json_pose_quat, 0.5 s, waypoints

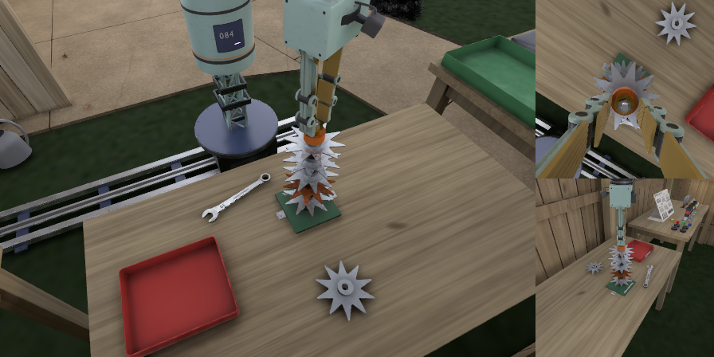R 949 -63 324, 0 0 -100, 45 -89 0, 42. Camera 1362 -327 741, -58 21 -79, 39 92 -4
{"arm": {"position": [0.949, -0.063, 0.324], "rotation": [0.002, 0.973, 0.230, -0.002], "gripper": 0.042}}

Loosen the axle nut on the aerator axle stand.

{"arm": {"position": [0.950, -0.063, 0.324], "rotation": [0.002, 0.943, 0.333, -0.002], "gripper": 0.010}}
